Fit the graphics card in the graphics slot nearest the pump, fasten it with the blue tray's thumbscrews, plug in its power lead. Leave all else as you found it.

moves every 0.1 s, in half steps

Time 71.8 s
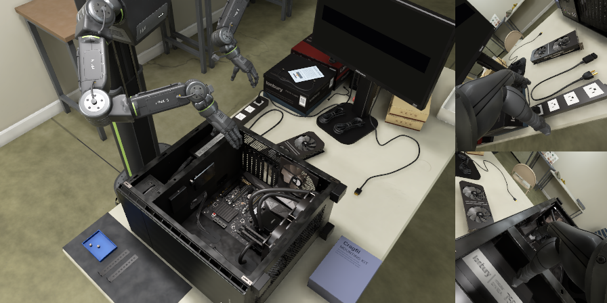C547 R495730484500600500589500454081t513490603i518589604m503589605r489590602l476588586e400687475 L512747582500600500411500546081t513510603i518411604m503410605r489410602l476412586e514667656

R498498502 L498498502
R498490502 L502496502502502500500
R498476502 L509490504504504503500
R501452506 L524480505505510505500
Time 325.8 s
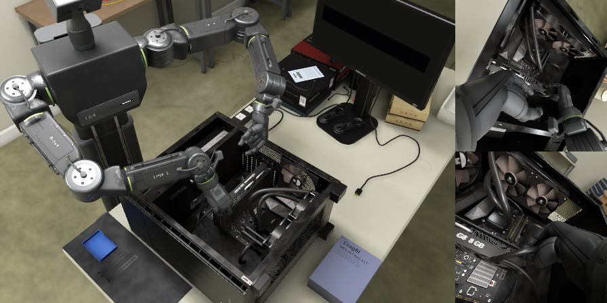C547 R492749427500598520565515426004t510529605i521544605m506548605r491536547l482536543e404695412 L509712455427531439456410507018t513482604i513439605m506463562r491466555l482467550e511669556

R503502507
R503500507
R502498502
R498500500
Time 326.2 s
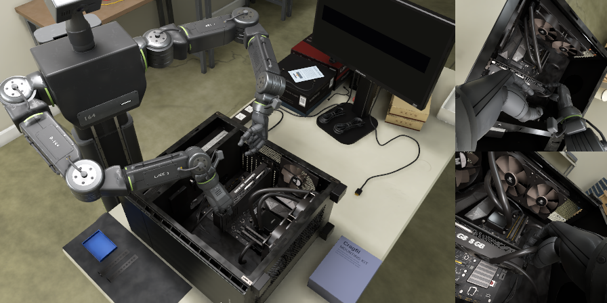C547 R492749427499598520565515426004t510529605i521544605m506548605r491536547l482536543e404695413 L509712455427531440456410507018t513482604i513439605m506463562r491466555l482467550e511669556

R498502500
R498504500
R498504500
R498506500
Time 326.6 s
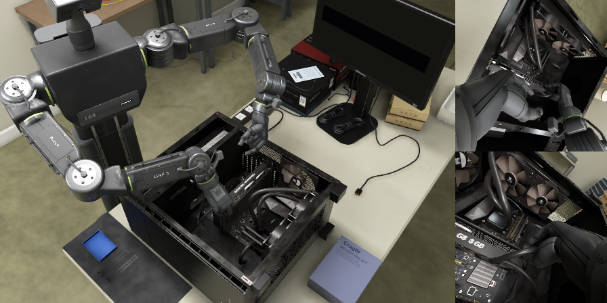C547 R492749427499598520565515426004t510529605i521544605m506548605r491536547l482536543e404695412 L509712455427531439456410507018t513482604i513439605m506463562r491466555l482467550e511669556

R500504502
R502502500
R506502501
R505500503
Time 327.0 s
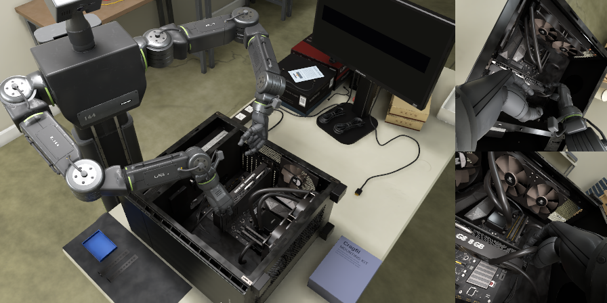C547 R493749426499598520565515426004t510529605i521544605m506547605r491536547l482536543e404695413 L509712455427531439456410507018t513482604i513439605m506463562r491466555l482467550e511669556

R502498500
R496500499
hold
R496504499
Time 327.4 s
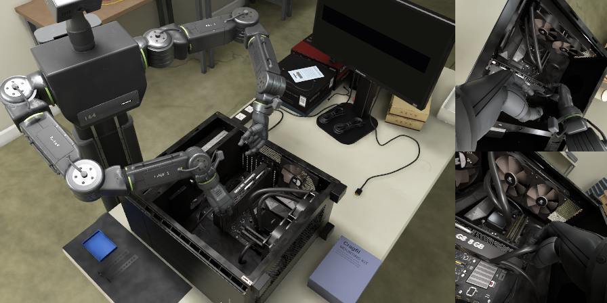C547 R492749426499598520565515426004t510529605i521544605m506548605r491536547l482536543e404695412 L509712455427531439456410507018t513482604i513439605m506463562r491466555l482467550e511669556

hold
R498506500
R500504500
R500502500
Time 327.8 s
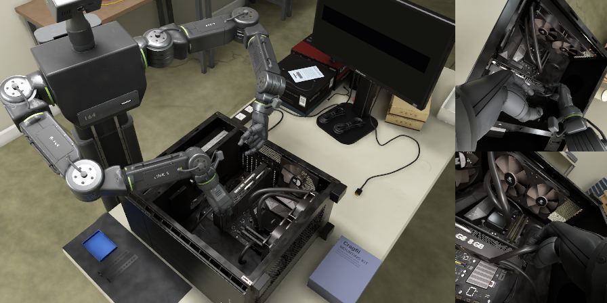C547 R492749426499598520565515426004t510529605i521544605m506548605r491536547l482536543e404695412 L509712455427531439456410507018t513482604i513439605m506463562r491466555l482467550e511669556

R500500500
hold
hold
R498498500
R496500499
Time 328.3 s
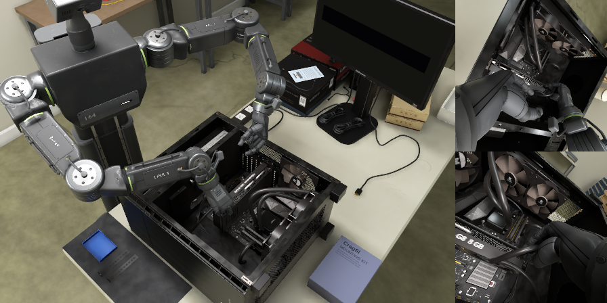C547 R492749426499598520565516426004t510529605i521544605m506548605r491536547l482536543e404695412 L509712455427531439456410507018t513482604i513439605m506463562r491466555l482467550e511669556

R496502499
R498504500
R498506500
hold
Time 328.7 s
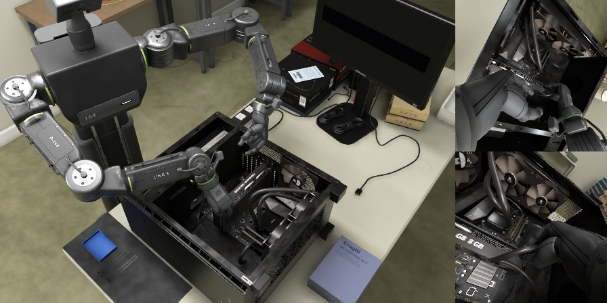C547 R492749426499598520565515426004t510529605i521544605m506548605r491536547l482536543e404696412 L509712455427531439456410507018t513482604i513439605m506463562r491466555l482467550e511669556

R496504501
R496502501
R497500504
hold
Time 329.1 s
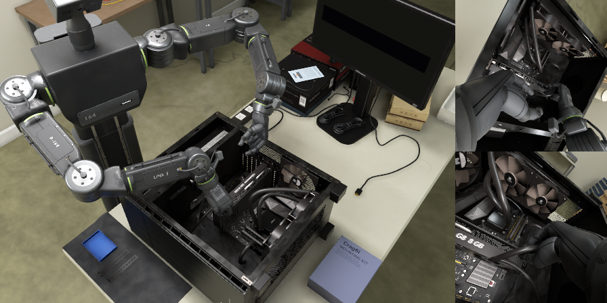C547 R492749426500598520565515426004t510529605i521544605m506548605r491536547l482536543e404696412 L509712455427531439456410507018t513482604i513439605m506463562r491466555l482467550e511669556

R497498505
hold
R496498507
R498496508
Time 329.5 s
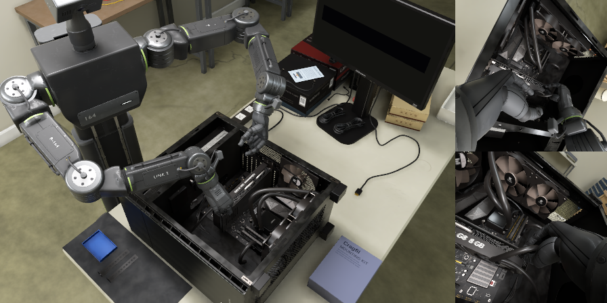C547 R492749427500598520565515426004t510529605i521544605m506548605r491536547l482536543e404696412 L509712455427531439456410507018t513482604i513439605m506463562r491466555l482467550e511669556

R500500508
R499502504
R496504497t505520492i497491496
R495506497t505522491
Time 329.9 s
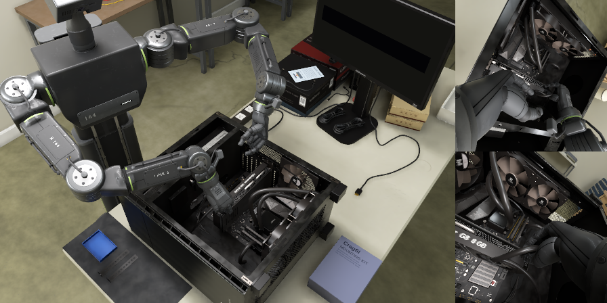C547 R492748427500598520565515426004t510529605i521544605m506548605r491536547l482536543e404696412 L509712455427531439456410507018t513482604i513439605m506463562r491466555l482467550e511668556

Rt505523491i497490496m498489495
R496508499
hold
R498504498
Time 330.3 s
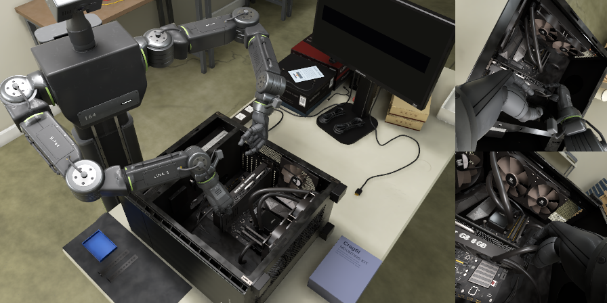C547 R492749427500598520566515426004t509529605i521544605m504548605r491536547l482536543e404696412 L509712455427531439456410507018t513482604i513439605m506463562r491466555l482467550e511669556

hold
R498502498
R501500496
hold
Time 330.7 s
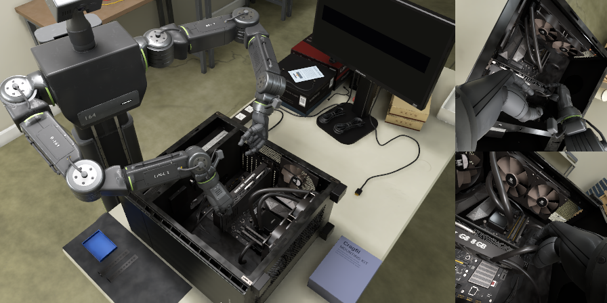C547 R493749427500598520566515426004t509529605i521544605m504548605r491536547l482536543e404696413 L509712455427531439456410507018t513482604i513439605m506463562r491466555l482467550e511669556

hold
R499498496
hold
R500498498
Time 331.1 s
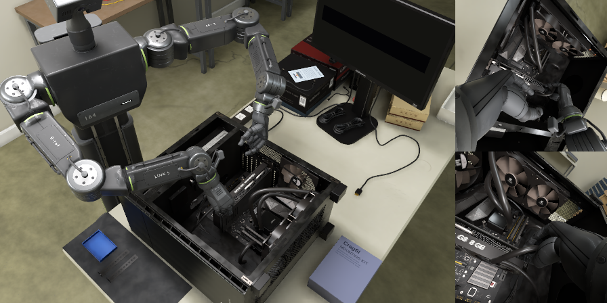C547 R493748427499598520565515426004t509529605i521544605m504548605r491536547l482536543e404696413 L509712455427531439456410507018t513482604i513439605m506463562r491466555l482467550e511669556

R498496498
R496500497
R496502499t505521492i497491496m501490495
R496504501t505518494i497493497m501492496
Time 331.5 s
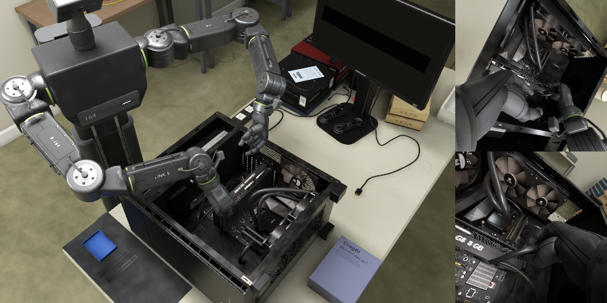C547 R493748426499598520565515426004t509529605i520544605m505548605r491536547l482536543e404696413 L509712455427531439456410507018t513482604i513439605m506463562r491466555l482467550e511669556

R496506501m500491496
R498506502t505521492i498491496
R497506504t505523491i498490496m499489495
R497504504t505524491
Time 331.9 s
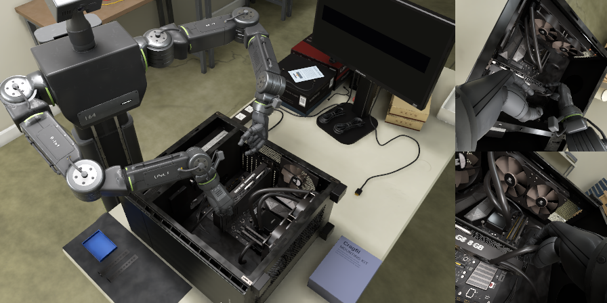C547 R493749426500598520565515426004t510529605i520544605m505548605r491536547l482536543e404696413 L509712455427531439456410507018t513482604i513439605m506463562r491466555l482467550e511669556

R495502503i497490496
R493502503
R493500505
hold
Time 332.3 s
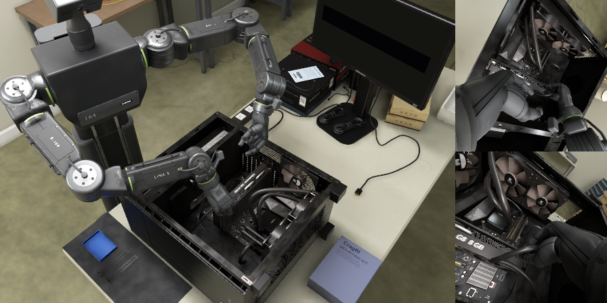C547 R493749426500598520566515426004t509529605i520544606m505548605r491536547l482536543e404696412 L509712455427531439456410507018t513482604i513439605m506463562r491466555l482467550e511669556

R495500505
hold
R495498503
R497498504
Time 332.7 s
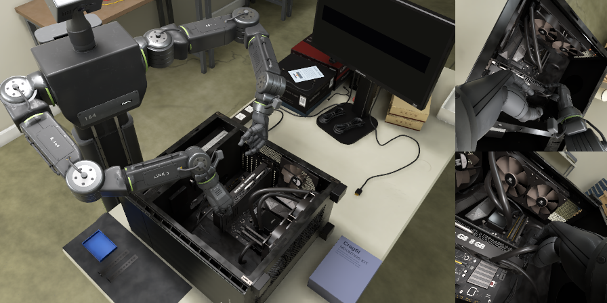C547 R492748427500598520566515426004t509529605i520545606m505548606r491536547l482536543e404696412 L509712455427531439456410507018t513482604i513439605m506463562r491466555l482467550e511669556

R498502502
R500504502t505517494i498492497m500491496
Rt505519494
R498506502t505521492i498490496m500490495
